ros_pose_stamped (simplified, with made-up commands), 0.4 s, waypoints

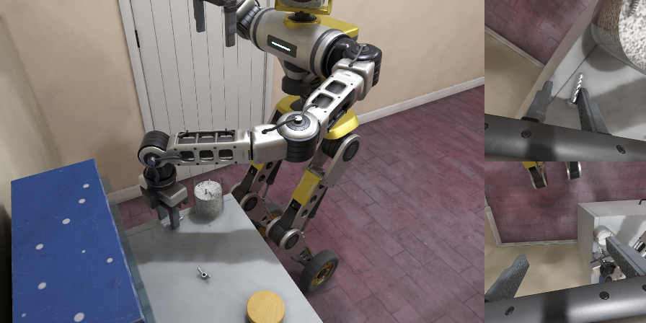R 341 17 378, 0 0 -100, 0 100 0, 110. L 576 136 15, 0 0 -100, -22 98 0, 36. Camera 786 701 654, -48 -62 -63, -79 61 0
right_pose: {position: {x: 0.3409, y: 0.0169, z: 0.3779}, orientation: {x: 0.000, y: 1.000, z: 0.001, w: 0.000}}
right_gripper: {position: 0.1100}
left_pose: {position: {x: 0.5759, y: 0.1363, z: 0.0153}, orientation: {x: -0.110, y: 0.994, z: -0.001, w: 0.000}}
left_gripper: {position: 0.0360}

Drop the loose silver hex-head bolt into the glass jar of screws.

right_pose: {position: {x: 0.3408, y: 0.0169, z: 0.3779}, orientation: {x: 0.000, y: 1.000, z: 0.000, w: 0.000}}
left_pose: {position: {x: 0.5728, y: 0.1406, z: 0.0152}, orientation: {x: -0.109, y: 0.994, z: -0.003, w: 0.000}}
